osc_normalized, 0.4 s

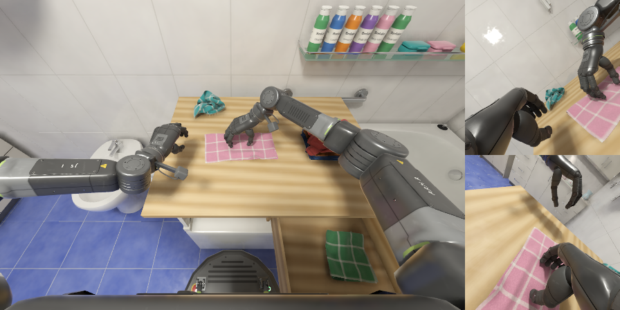R 550 -29 842, 0 0 -100, -7 100 0, 56, tips 15 11 124, 21 82 126, 4 82 126, -13 82 122, -28 85 109. L 489 171 926, 58 -13 -81, -79 16 -59, 26, tips 15 -27 125, 21 -67 125, 4 -67 125, -13 -68 122, -28 -69 109. Base. Head 0 50. Camera 93 1 1366, 61 0 -80, 0 -100 0

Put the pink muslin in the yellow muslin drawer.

[-0.001, -0.004, -0.014, -0.001, 0.008, 0.000, -0.16, 0.000, 0.000, 0.000, 0.000, 0.000, 0.000, 0.000, 0.000, 0.000, 0.000, 0.000, 0.000, 0.000, 0.000, 0.000, 0.000, 0.000, 0.000, 0.000, 0.000, 0.000, 0.46, 0.000, 0.000, 0.000, 0.000, 0.000, 0.000, 0.000, 0.000, 0.000, 0.000, 0.000, 0.000, 0.000, 0.000, 0.000, 0.000, 0.000, 0.000, 0.000, 0.000]
